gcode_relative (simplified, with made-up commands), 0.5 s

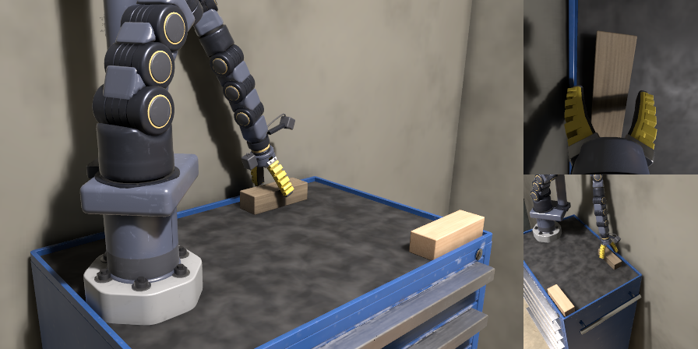R 156 397 1004, 25 26 -93, 71 -70 0, 65. Camera 230 -677 1357, -9 95 -29, 100 9 0

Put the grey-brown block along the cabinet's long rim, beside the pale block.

G91 G1 X1.7 Y2.6 Z-14.9 A-0.2 B0.1 C-0.5 S25.3
